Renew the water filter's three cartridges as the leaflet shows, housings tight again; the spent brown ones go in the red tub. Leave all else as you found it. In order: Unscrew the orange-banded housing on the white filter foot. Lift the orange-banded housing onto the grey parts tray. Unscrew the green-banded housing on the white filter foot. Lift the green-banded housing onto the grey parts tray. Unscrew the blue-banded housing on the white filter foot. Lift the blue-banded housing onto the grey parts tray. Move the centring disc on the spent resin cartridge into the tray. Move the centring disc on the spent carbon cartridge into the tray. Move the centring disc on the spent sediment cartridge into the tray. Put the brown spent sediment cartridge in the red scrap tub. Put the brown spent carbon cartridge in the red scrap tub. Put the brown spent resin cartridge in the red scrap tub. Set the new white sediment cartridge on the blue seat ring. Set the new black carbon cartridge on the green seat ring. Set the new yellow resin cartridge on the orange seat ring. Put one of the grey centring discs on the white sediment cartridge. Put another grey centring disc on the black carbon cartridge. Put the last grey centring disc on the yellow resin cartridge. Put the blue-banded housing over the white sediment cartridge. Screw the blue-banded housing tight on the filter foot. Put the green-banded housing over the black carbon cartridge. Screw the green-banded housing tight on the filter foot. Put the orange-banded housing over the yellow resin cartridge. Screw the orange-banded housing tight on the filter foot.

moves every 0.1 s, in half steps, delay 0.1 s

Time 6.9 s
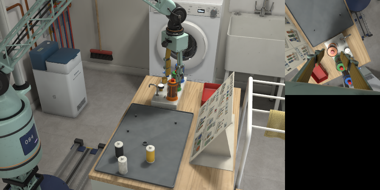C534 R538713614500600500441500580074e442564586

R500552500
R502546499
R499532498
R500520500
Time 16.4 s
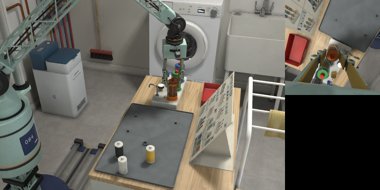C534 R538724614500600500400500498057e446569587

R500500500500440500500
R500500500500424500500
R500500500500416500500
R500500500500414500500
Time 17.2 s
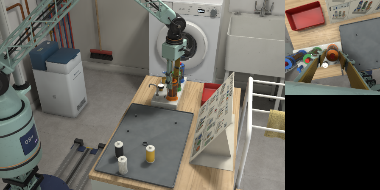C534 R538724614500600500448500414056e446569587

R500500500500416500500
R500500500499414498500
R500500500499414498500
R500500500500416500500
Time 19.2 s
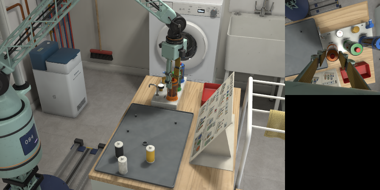C534 R538723614499600500556501583056e446570587

R500500500501432497500
R500500500502450499500
R502500499500474500500
R502500499
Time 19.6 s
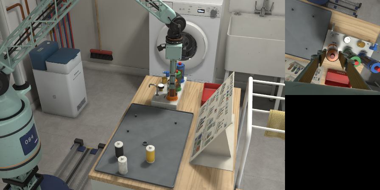C534 R538723614500600500510500599056e446569587

hold
hold
R500500500502502499511
R502500499502506499500
R500500500500518500500
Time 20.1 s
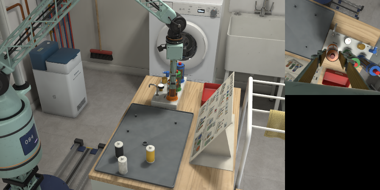C534 R538723614500600500506500600058e446570587

R500500500500536500500
R500500500500558500500
R500500500500576500500
R500500500500584500500
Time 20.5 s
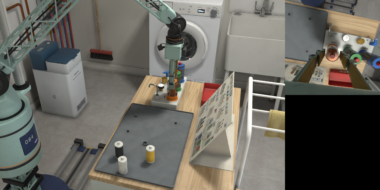C534 R538723614500600500530500595068e446569587

R500500500500586500500
R500500500500586500500
R500500500500584500500
R500500500500584500500
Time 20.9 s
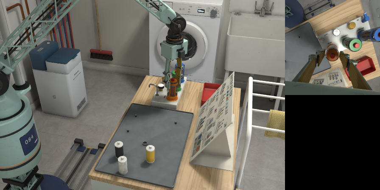C534 R538723614500600500580500560067e446569587

R500500500500586500500
R500500500500586500500
R498500501500584500500
R498500501500584500500
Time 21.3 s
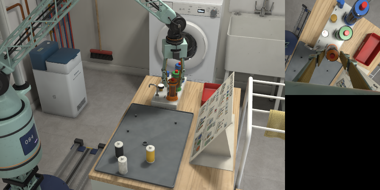C534 R538723614500600500600500503067e446569587

R500500500500584500500
R500500500500584500500
R500500500500584500500
R500500500502584499500
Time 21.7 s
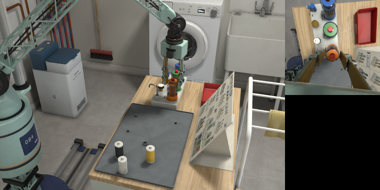C534 R538723614500600500583500445067e446569587

R500500500502586499500
R500500500500586500500
R500500500501584502500
R500500500501584502500
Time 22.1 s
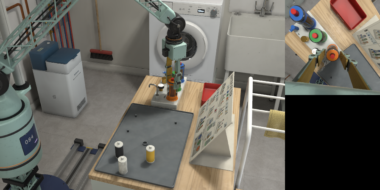C534 R538723614501600500536500407067e446569587

R500500500500584500500
R501500502500584500500
R500500500500584500500
R499500498500586500500
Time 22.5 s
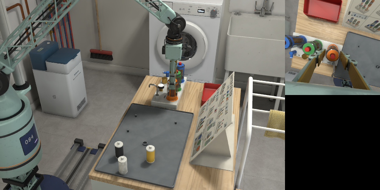C534 R538723614500600500476500403067e446569587

R500500500500586500500
R500500500500584500500
R500500500500584500500
R500500500500584500500
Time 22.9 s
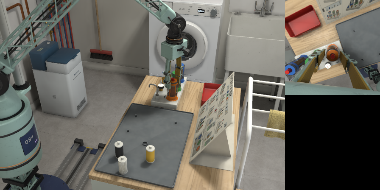C534 R538723614500600500424500435068e446569587

R500500500500582500500
R500500500500568500500
R500500500500550500480
R500500500500526500500
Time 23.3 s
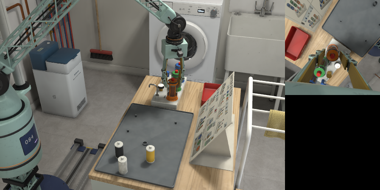C534 R538723614500600499401500486067e446569587

R500500500
R500498500500484500500
R500498500500464500500
R500498500500440500500
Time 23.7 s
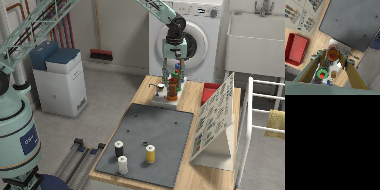C534 R538723614500600499400500495057e446570587

R500498500500424500500
R500498500500416500500
R500498500500414500500
R500498500500414500500
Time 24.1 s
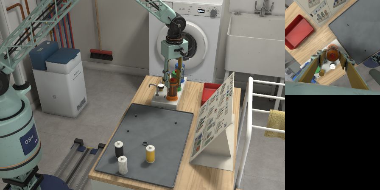C534 R538723614500600499415500447057e446569587

R500498500500414500500
R500498500500416500500
R500498500500416500500
R500498500500414500500
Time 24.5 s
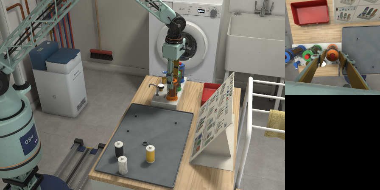C534 R538723614500600500461500408057e446569587

R500498500500414500500
R500498500500416500500
R500498500500416500500
R500498500500414500500
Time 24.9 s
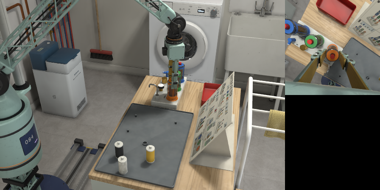C534 R538723614500600500522500402057e446569587

R500498500500414500500
R500498500500416500500
R500498500500416500500
R500498500500414500500
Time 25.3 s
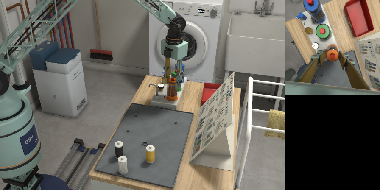C534 R538723614500600500574500433057e446569587

R500498500500414500500
R500498500500414500500
R500498500500414500500
R500498500500414500500
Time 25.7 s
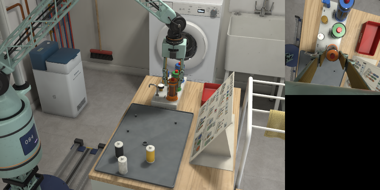C534 R538723614500600500599500489057e446569587

R500498500500416500500
R500498500500416500500
R500498500500416500500
R500498500500414500500
